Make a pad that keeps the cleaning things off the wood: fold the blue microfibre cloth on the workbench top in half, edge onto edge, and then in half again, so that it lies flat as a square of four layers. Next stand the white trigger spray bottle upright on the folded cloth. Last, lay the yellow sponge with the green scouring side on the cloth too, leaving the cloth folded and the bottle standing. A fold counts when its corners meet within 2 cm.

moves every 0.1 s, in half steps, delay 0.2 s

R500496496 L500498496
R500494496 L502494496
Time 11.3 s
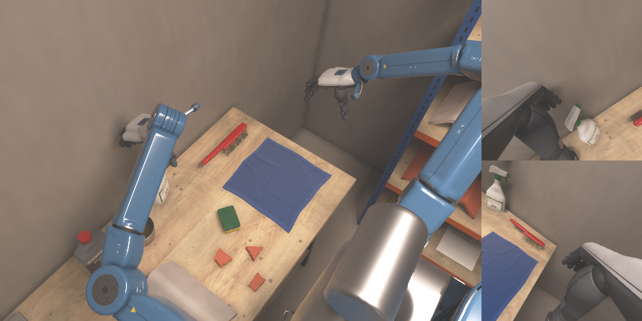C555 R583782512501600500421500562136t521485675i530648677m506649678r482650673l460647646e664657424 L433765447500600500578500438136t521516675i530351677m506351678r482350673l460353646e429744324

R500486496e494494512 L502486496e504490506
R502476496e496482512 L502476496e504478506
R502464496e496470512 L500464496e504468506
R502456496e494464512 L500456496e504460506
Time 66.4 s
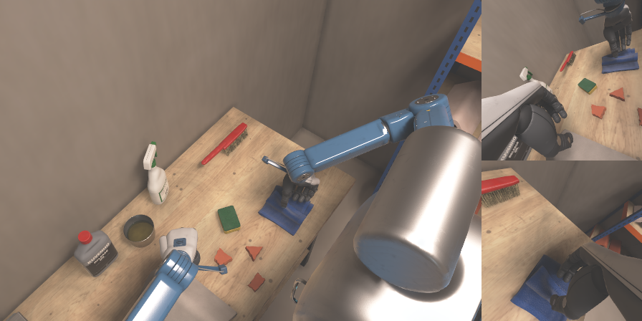C555 R548835442481594471551535579043t521534677i530598678m506598678r482599673l461602655e649735456 L466802368500600500512500401037t521463677i530404679m506405678r482404672l461401655e421725237

R467494444
R465492441
R465494443
R465494445
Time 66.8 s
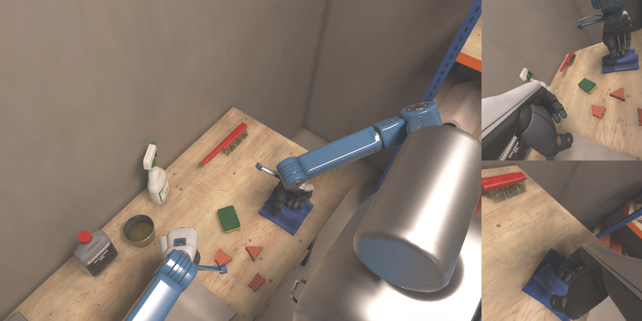C555 R541835433481594471551534579043t521534677i530598678m506599678r482599673l461602655e643743454 L465802368500600500512500401037t521463677i530404679m506405678r482404672l461401655e421725237

R467494446e452538489
R469494446
R469492446e448530491
R469488448e448524493
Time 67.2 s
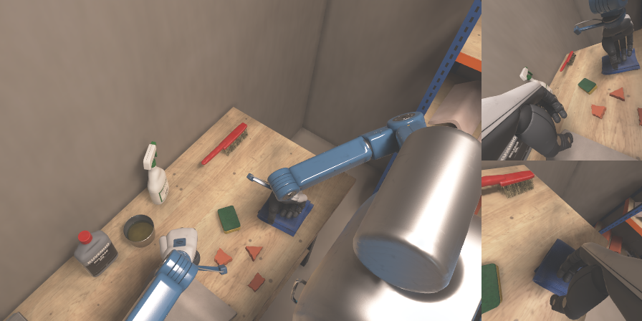C555 R533834421481594472551534579043t521534677i530598678m506599678r482599673l461602655e634751452 L465802368500600500512500401037t521463677i530404679m506405678r482404672l461401655e421725237

R473476456e454516497
R484460474
R508444506
R525434536
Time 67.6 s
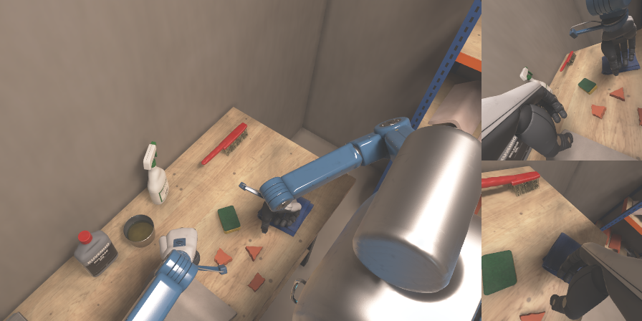C555 R529828414481594472551534579043t521534677i530598678m506599678r482599673l461602655e626755451 L465802367500600500512500401037t521463677i530404679m506405678r482404672l461401655e421725237

R531442544
R524458532
R512478516
R504492504500498498500
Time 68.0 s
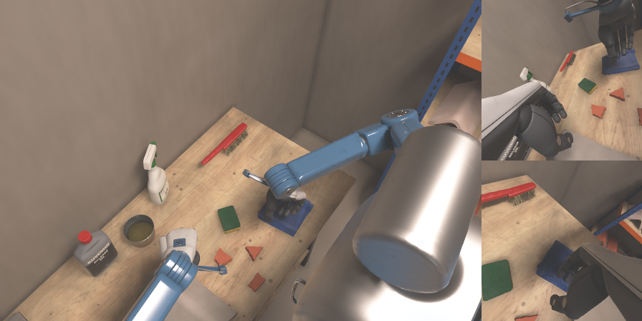C555 R534818421481594471551535579043t521534677i530598678m506599678r482599673l461602655e632747455 L466802368500600500512500401037t521463677i530404679m506405678r482404672l461401655e421725237

R500498498
hold
R500500498t500498500i500502500m500502500r500502500l500502500
R496504504506494500500t500495500i500506500m500505500r500505500l500506500
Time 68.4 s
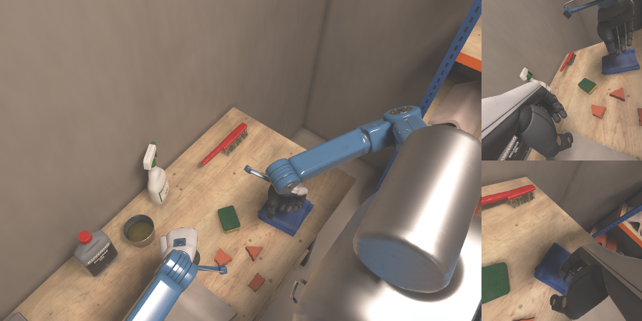C555 R533818421482594471551534579043t521534677i530598678m506599678r482599673l461602655e632746456 L465802368500600500512500401037t521463677i530404679m506405678r482404672l461401655e421725237

R488510508512486498500t500492500i500509500m500508500r500508500l500509500
R480514512516478496500t500490500i500510500m500510500r500510500l500510500
R476518514520474494500t500489500i500510500m500511500r500510500l500510499
R474518518522472494500t500489500i500510500m500511500r500510500l500508500
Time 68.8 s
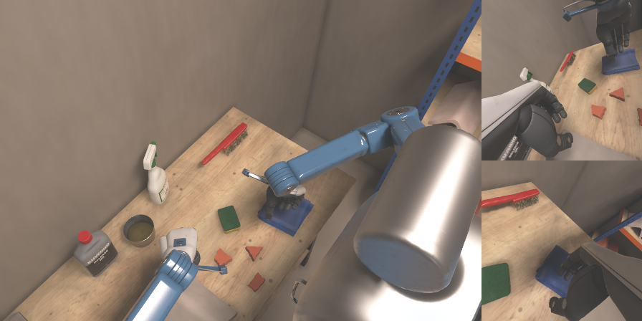C555 R531820424485596476544528585060t521526677i530607678m506607678r482608673l461612656e629748456 L466802368500600500512500401037t521463677i530404679m506405678r482404672l461401655e421725237

R474520516522472494500t500489500i500510500m500510500r500510500l500509500e458506505
R476520516522472494500i500507500r500507500
R476520516522472496500l500504500
R476520516522472496500
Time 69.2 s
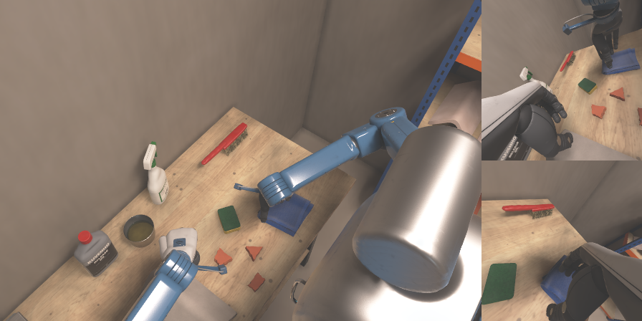C555 R526824428494599489526513596086t521513677i530620678m505620678r482621673l461623655e621749456 L465802367500600500512500401037t521463677i530404679m506405678r482404672l461401655e421725237

R476522518522472496500
R478524518522472494500
R478526516522474496500
R486540514516482498500
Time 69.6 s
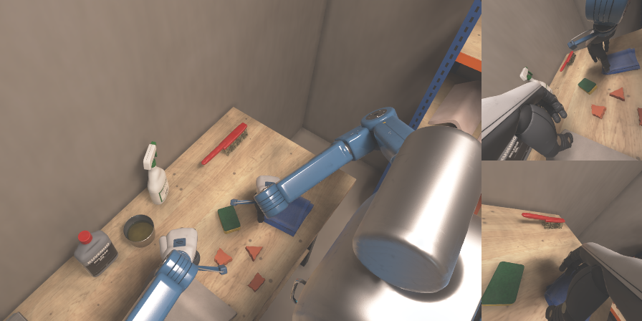C555 R521830433500600505504495600088t521512677i530621678m505621678r482622673l461625655e616750456 L465802367500600500512500401037t521463677i530404679m506405678r482404672l461401655e421725237

R494552514508490500500e490508496
R502546516e498502498
R506530520502498502500
R508514522
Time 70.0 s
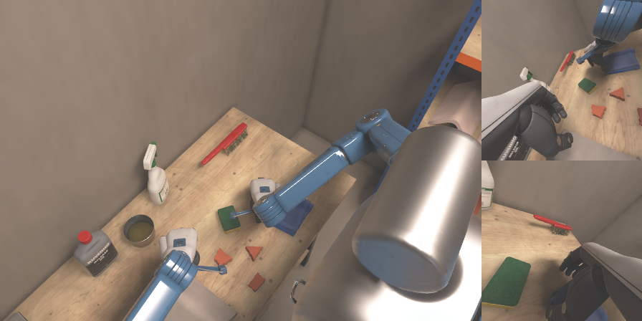C555 R519839437500599510497490599088t521512677i530621678m505621678r482622673l461625655e613751456 L465802367500600500512500401037t521463677i530404679m506405678r482404672l461401655e421725237

R510504522
R508498522
R508498520
R504498512
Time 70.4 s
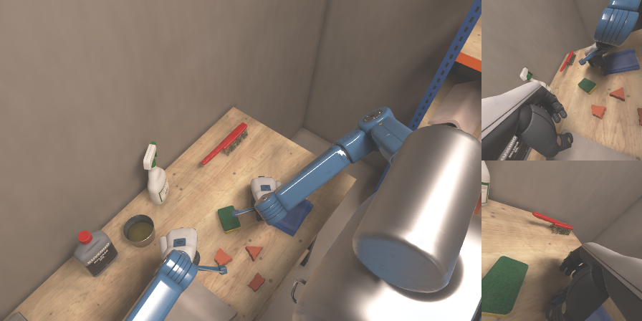C555 R521841442500599511496489599088t521512677i530621678m505621678r482622673l461625655e616750456 L465802367500600500512500401037t521463677i530404679m506405678r482404672l461401655e421725237

hold
hold
R500496496
R496486492t500497500i500504500m500504500r500504500l500503499
R492470488t500493500i500507500m500507500r500507500l500505498
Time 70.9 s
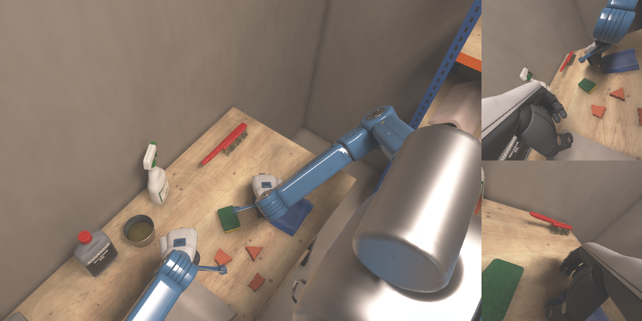C555 R521840443500599511496489599088t521512677i530621678m505621678r482622673l461625655e617749457 L465802368500600500512500401037t521463677i530404679m506405678r482404672l461401655e421725237

R486448492t500490500i500510500m500510500r500510500l500507497e484488510
R484434500t500489500i500510500m500510500r500510500l501507497e484480516
R486436506l501504499e486478516
R490450504
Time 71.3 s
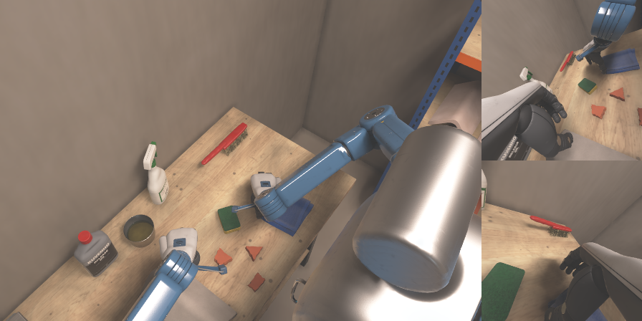C555 R519833442499599511497489599106t521503677i530630678m505630678r482631673l461631653e615747458 L465802368500600500512500401037t521463677i530404679m506405678r482404672l461401655e421725237

R494470502l500502500
hold
hold
hold
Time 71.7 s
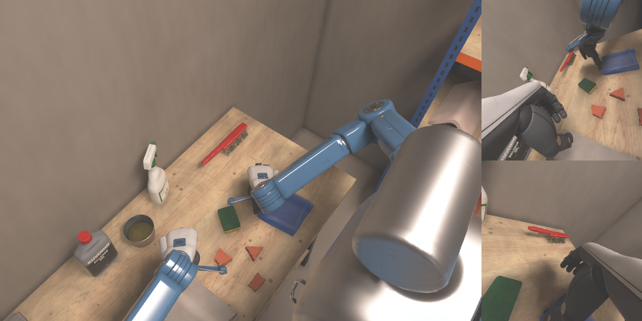C555 R516825443499599511497489599116t521497677i530635678m505635678r482635673l461635652e614745460 L465802368500600500512500401037t521463677i530404679m506405678r482404672l461401655e421725237

R484494500500504508500t500496500i500504500m500504500r500504500l499505498 L494498482
R462488499502506516500t500493500i500508500m500508500r500508500l499507497 L487498464
R438484499504510524500t501491500i500506501m500510500r500510500l499509496 L481498450
R424480499504512532500i500503500e462522487 L477500444
R414478499503514536500i500503500e458524485 L477500442
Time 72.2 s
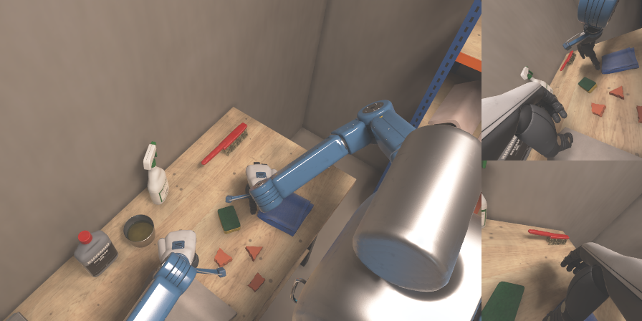C555 R511824443493599511500489599129t521491677i530642678m505641678r482642673l460641649e612747459 L464802363500600500512500401037t521462677i530404679m506405678r482404672l461401655e422723230

R412478501505514538500t500499500e456526481 L477500444
R412478501505514538500e454530477 L481498454
R412480501505514538500e452532475 L487498464
R410480501505514538500e448532473 L494498478
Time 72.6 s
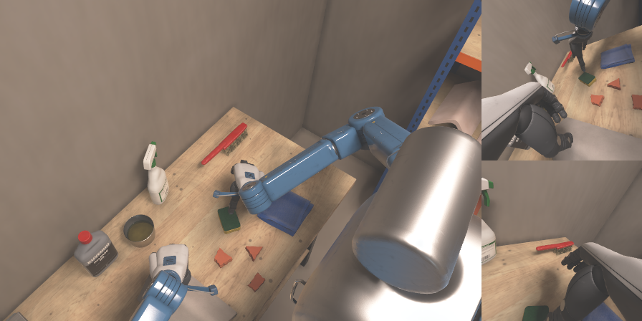C555 R492820444470594516513488598136t522487676i530645678m505646678r482646673l460643648e604752455 L459802352500600501512501401037t521462677i530404679m506405678r482404672l461401655e424717218

R410480501505516538500e446532469
R410480501505516538500e444532467
R412482501505516538500e443530465
R412482501505514538500e443534459
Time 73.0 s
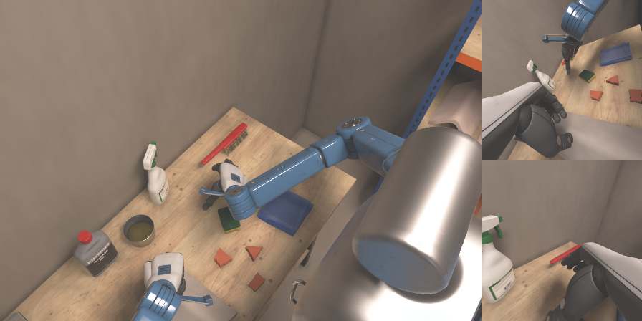C555 R470815445447582523527490596136t522487676i530644678m505646678r482646673l460643648e593758449 L457802348500600501512501401037t521462677i530404679m506405678r482404672l461401655e425716215

R410482501505514538500e451554437
R410492505503514538500e457572413
R416504509503514534500e459570407
R436512513504510528500e465554419
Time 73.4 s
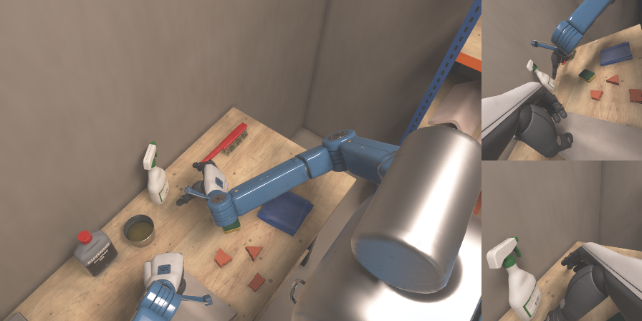C555 R450812446431565531538496592136t522487676i530644678m505646678r482646673l460643648e583768438 L457802348500600500512500401037t521462677i530404679m506405678r482404672l461401655e425716215

R456518513504508520500e475540436
R482514510e487524462
R496504504e492510484
hold
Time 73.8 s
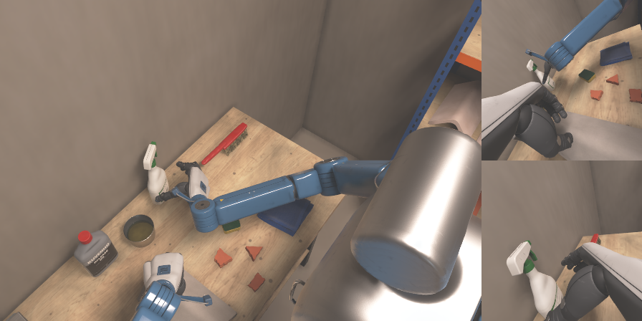C555 R438814448425555536543500590136t522487676i530644678m505646678r482646673l460643648e578777425 L457802348500600500512500401037t521462677i530404679m506405678r482404672l461401655e425716215

hold
R504498500
hold
R504498502
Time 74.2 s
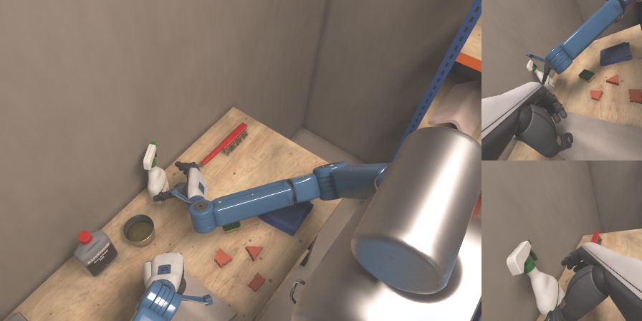C555 R438814448425555536544500590136t522487676i530644678m505646678r482646673l460643648e579777425 L457802348500600500512500401037t521462677i530404679m506405678r482404672l461401655e425716215

hold
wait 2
R494510514500496500500
R482520526500490500500
R472528530
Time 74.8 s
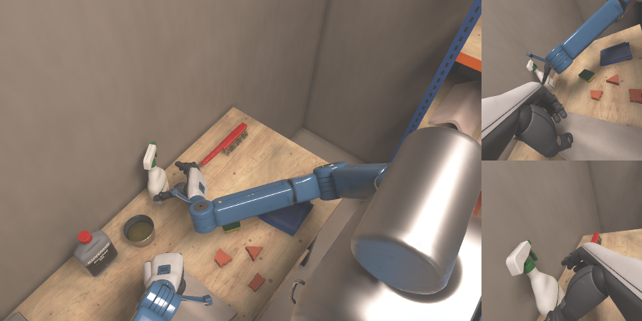C555 R438815449424555536543500590136t522487676i530644678m505646678r482646673l460643648e579777425 L457802348500600500512500401037t521462677i530404679m506405678r482404672l461401655e425716215

R464528523500496500500
R460528519
R460524517
R466522515e460506467
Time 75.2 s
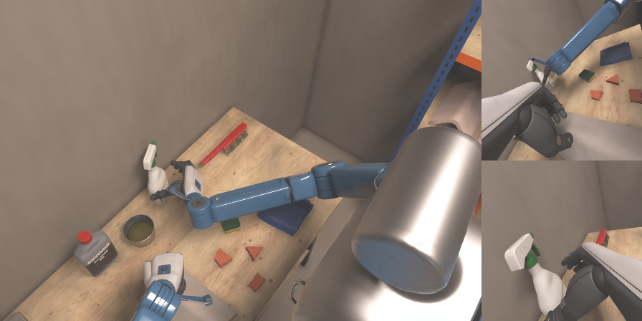C555 R430821454423555533539500592136t522487676i530644678m505646678r482647673l460643648e574776424 L457802349500600500512500401037t521462677i530404679m506405678r482404672l461401655e425716215

R470520512e466506468
R486512508
R496502504
hold
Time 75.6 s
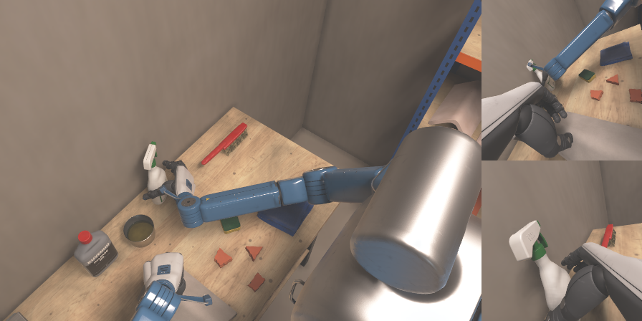C555 R424826457423555533539500592136t522487676i530644678m505646678r482647673l460643648e568777419 L457802348500600500512500401037t521462677i530404679m506405678r482404672l461401655e425716215

hold
Rt500503501m500499500r500499500l500498501 L502498500
Rt500506501i500498500m500496500r500496500l500495502
Rr500496500l500495502
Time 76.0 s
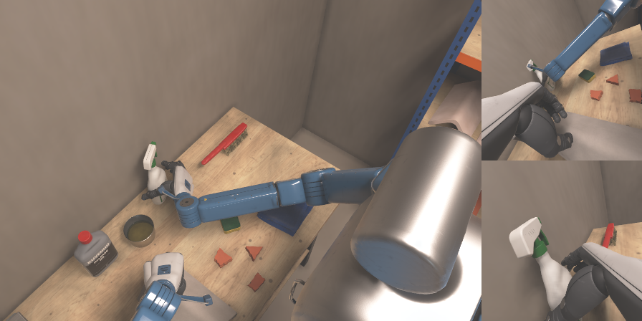C555 R424826457423555533539500592136t522487676i530644678m505646678r482646673l460643648e568777419 L457802348500600500512500401037t521462677i530404679m506405678r482404672l461401655e425716215

Rm500496500r500496500l500496502
Rt500503499i500504498m500496500r500496500l499497501
R504496500m500496500r500496500l499496502
Rt500503500i500510497m500495500r500496500l500498501
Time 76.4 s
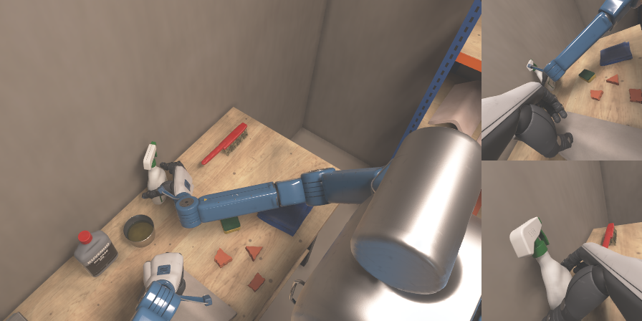C555 R424826457423555533539500592124t522493677i530636680m505641678r482641673l461633653e568777419 L457802348500600500512500401037t521462677i530404679m506405678r482404672l461401655e425716215

Rt499505500m500495500r500495500l500496501
Rt499506500m500495500r500495500l500494501
Rm500495500r500495500
Rt500504500m500495500r500495500l499501499
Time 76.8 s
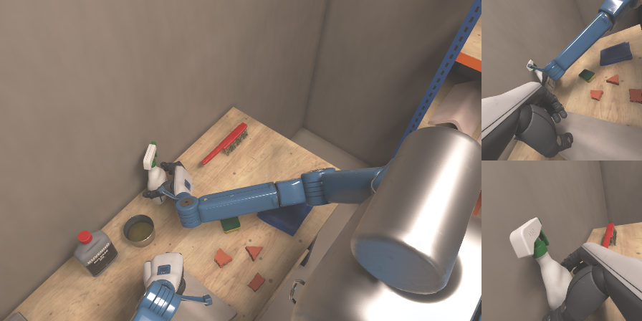C555 R424826457423555533539500592116t521501677i530641679m506634678r482635673l462623656e568777419 L457802348500600500512500401037t521462677i530404679m506405678r482404672l461401655e425716215

Rt500505500m500495500r500495500l499504498
Rm500495500r500495500
Rt500504500m500495500r500495500l499505498
Rt500499500m500495500r500495500l499505498
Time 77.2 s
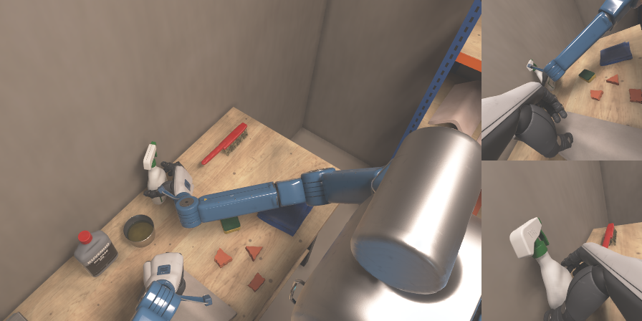C555 R424826457423555533539500592108t521505677i530641679m506628678r482629673l462619657e568777419 L457802348500600500512500401037t521462677i530404679m506405678r482404672l461401655e425716215

Rt500499500m500499500r500495500l499509497
Rt500511500i500501500m500498499r500506500l499514496
Rt501524499i500494501m500495499r500508500
Rt502531498i500489502m500492499
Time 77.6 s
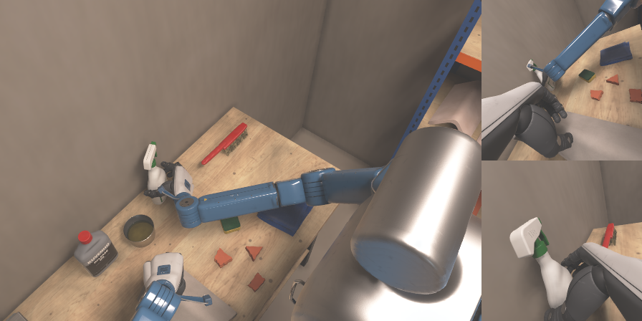C555 R424826457423555533539500592105t521507677i530641679m506625678r482624673l462624656e568777419 L457802348500600500512500401037t521462677i530404679m506405678r482404672l461401655e425716215

Rt502525498m500489499
Rt501523498i500492501m500481499r500498500l499498501
Ri500493500m501478498r500496500
Rt500522498m501478498
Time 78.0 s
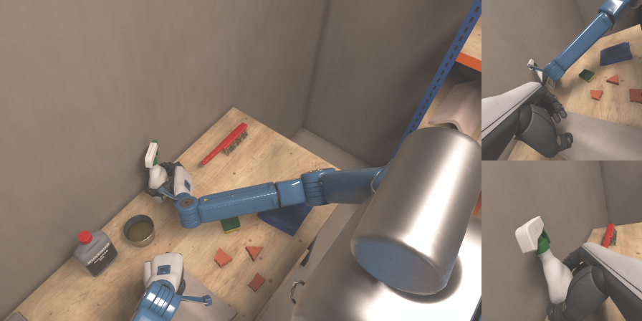C555 R424826457423555533539500592093t522517677i530632681m505630678r482630673l461630654e568777419 L457802348500600500512500401037t521462677i530404679m506405678r482404672l461401655e425716215

Rt500523498i500496500
hold
R504494500
R508476500
R514452500500498502500
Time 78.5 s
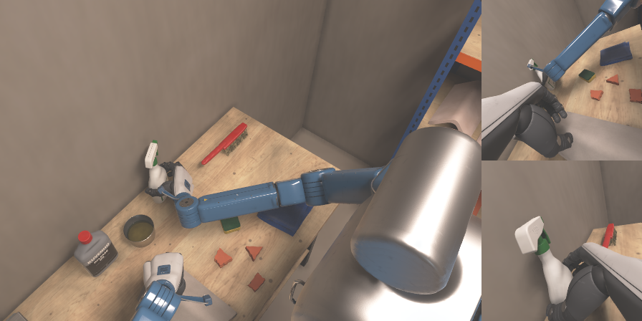C555 R424826457423555533539500592092t522516677i530629680m505629678r482627673l460629654e568777419 L457802348500600500512500401037t521462677i530404679m506405678r482404672l461401655e425716215

R530430498500494502500
R550422495500492502500e553490543
R578438493500484500500e585488553
R598460493502478500500t503524498e613484560
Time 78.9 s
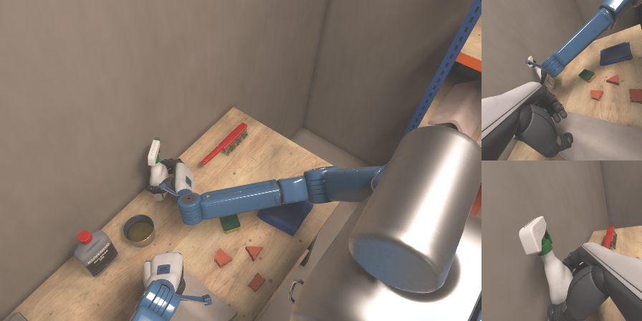C555 R429815456422555531537500593092t519516677i529629680m505629678r482627673l460629654e576777424 L457802349500600500512500401037t521462677i530404679m506405678r482404672l461401655e425716215

R616482494502474500500e635480560
R618488494500472502500e641468558
R618492494500470502500e641456556
R616492492500470500500e637444552
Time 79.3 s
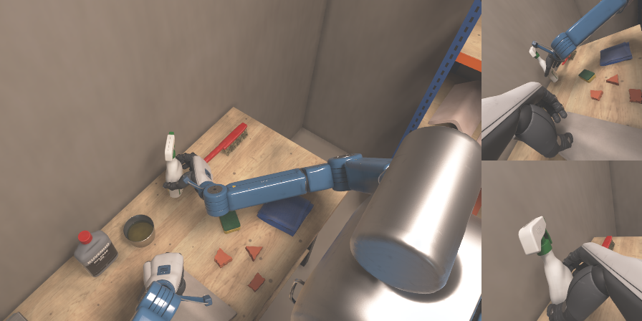C555 R450810454419555518521499598092t520516677i529629680m505629678r482627673l460629654e602773436 L457802348500600501512500401037t521462677i530404679m506405678r482404672l461401655e425716215

R618492490500470500500e633434550
R618490492500470500500e629422546
R618492492500470500500e623414540
R618490492500472500500e616406534
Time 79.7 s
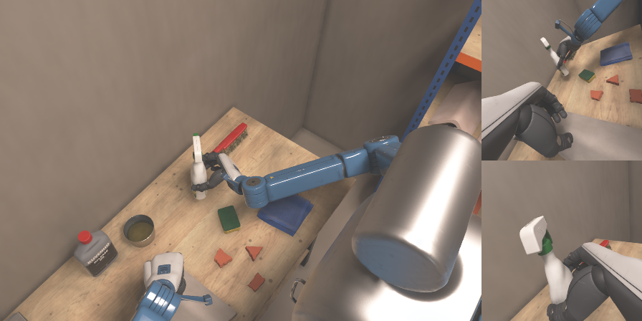C555 R470810452417556504504499600092t520516677i529629680m505629678r482627673l460629654e630760446 L457802349500600500512500401037t521462677i530404679m506405678r482404672l461401655e425716215

R618492492500472500500e610398530
R616492492500470500500e600394523
R614492492500470500500t504524498i499497501e592392517
R608492492500472498500e578396513
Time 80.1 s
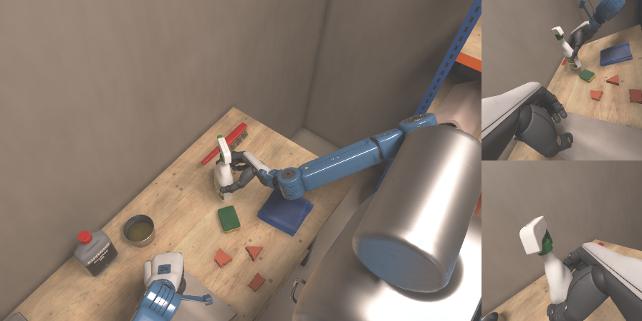C555 R493809449418556488485499599092t520516677i529629680m505629678r482627673l460629654e653740451 L457802349500600500512500401037t521462677i530404679m506405678r482404672l461401655e425716215

R582494491500478498500e552420509
R550496495500486500500e528450506
R530496496500490500500
R528496496500492498500
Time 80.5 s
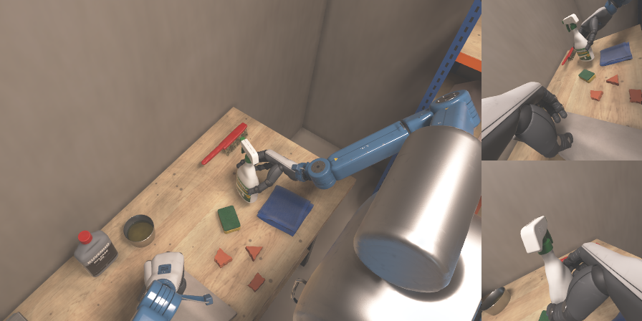C555 R513809447422556473467499594092t521516677i529631681m504629678r482627673l460629654e665724453 L457802349500600500512500401037t521462677i530404679m506405678r482404672l461401655e425716215

R530494496500492500500t502523497i500495500
R532494494500492500500e520482492
R534496497500492500500e528492482
R530494496500492500500e530504474
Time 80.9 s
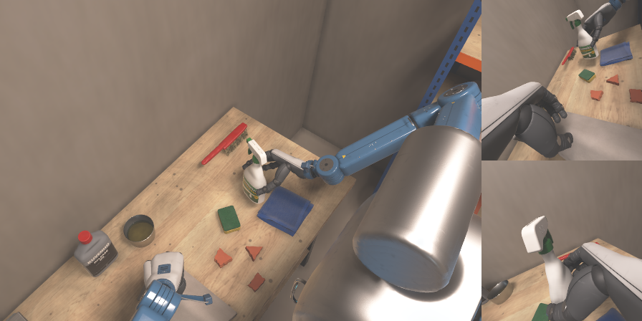C555 R518809447424557469462500593092t521516677i529630681m504629678r482627673l460629654e669719453 L457802349500600500512500401037t521462677i530404679m506405678r482404672l461401655e425716215

R528496496502492500500e530508472
R526496496502492500500e530508472
R528496498500492500500e526508472
R528496496500494500500e528506472
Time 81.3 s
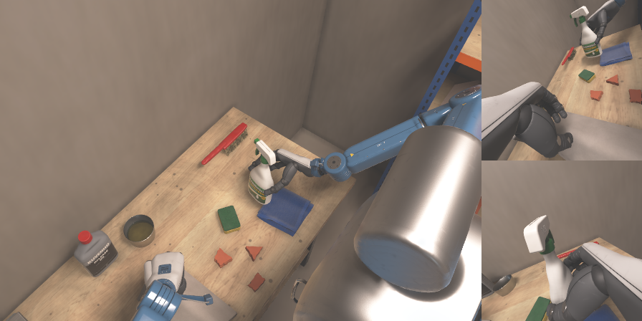C555 R524809446426557464456499590092t521516677i528630680m504629678r482627673l460629654e676719448 L457802349500600500512500401037t521462677i530404679m506405678r482404672l461401655e425716215

R528494496500494500500t501523498e528510468
R528494496500492500500
R534496497502490502500
R540496497502488502500
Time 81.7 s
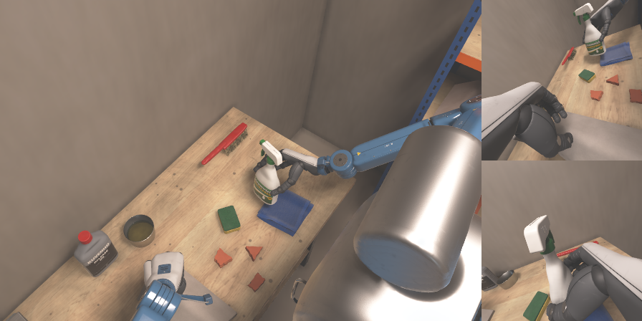C555 R530810445429557460451500587092t520516677i528630680m504629678r482627673l460629654e683720441 L457802349500600500512500401037t521462677i530404679m506405678r482404672l461401655e425716215

R546500495500486500500
R550496497500484500500
R558498495502480500500e537530431
R564500495502478500500e531516446
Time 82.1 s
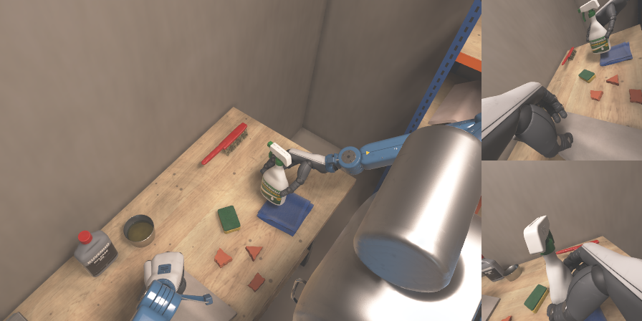C555 R537810444432557454444500583092t520516677i528630680m505629678r482627673l460629654e692725428 L457802349500600500512500401037t521462677i530404679m506405678r482404672l461401655e425716215

R558500495500478500500e520502468
R544500495500482500500e510498486
R522496496e502494500
hold
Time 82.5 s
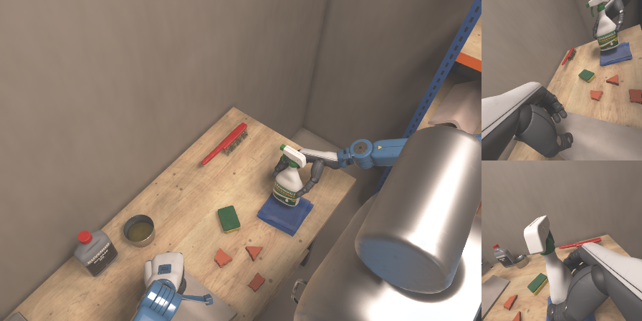C555 R550811443440558445432500573092t520516677i528629680m505629678r482627673l460629654e698727419 L457802349500600500512500401037t521462677i530404679m506405678r482404672l461401655e425716215

hold
hold
hold
hold
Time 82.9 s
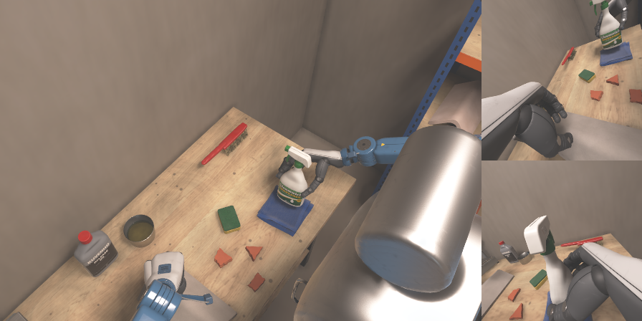C555 R551812443441558443430500572092t520516677i528629680m505629678r482627673l460629654e698726419 L457802349500600500512500401037t521462677i530404679m506405678r482404672l461401655e425716215

R500494494
R498494492
hold
hold
hold
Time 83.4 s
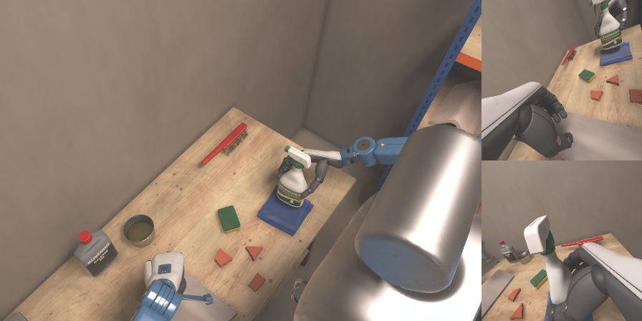C555 R551811443441558443430500572092t520516677i528629680m505629678r482627673l460629654e698726419 L457802349500600500512500401037t521462677i530404679m506405678r482404672l461401655e425716215

R502506494506500496500
R504520492512500492500
R504528492512500492500
R502528494510500494500
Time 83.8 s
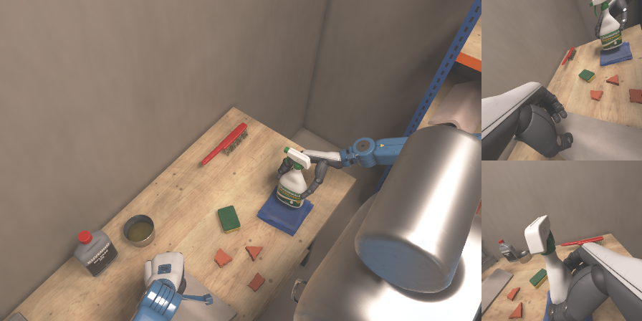C555 R551815442443562446430499572092t520516677i528629680m505629678r482627673l460629654e697725421 L457802349500600500512500401037t521462677i530404679m506405678r482404672l461401655e425716215

R502524494
R500518496e490508510
R502508498e492502510
hold
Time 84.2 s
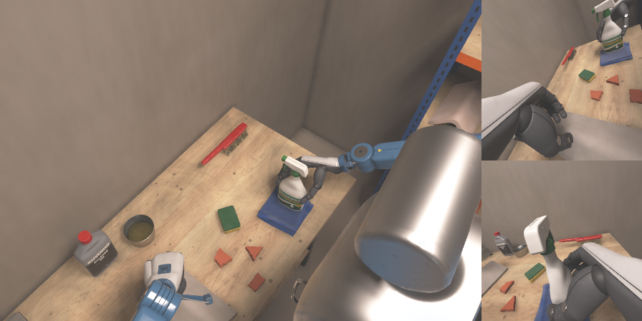C555 R551821442445565448430498572092t520516677i528629680m505629678r482627673l460629654e696727422 L457802349500600500512500401037t521462677i530404679m506405678r482404672l461401655e425716215

hold
hold
R500500496
R500502498
R502502498
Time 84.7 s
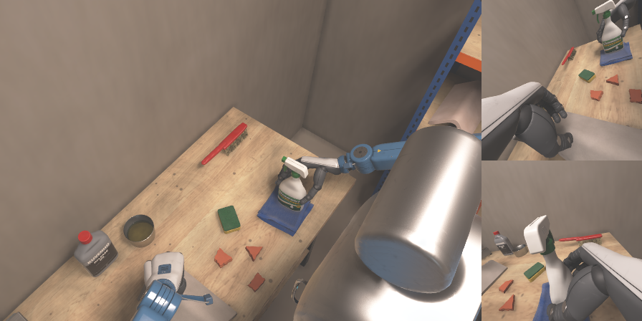C555 R551821442445565448430498572092t521516677i529629680m505629678r482627673l460629654e695727423 L457802349500600500512500401037t521462677i530404679m506405678r482404672l461401655e425716215

hold
hold
hold
R500500496t500512499i500498500m501490499
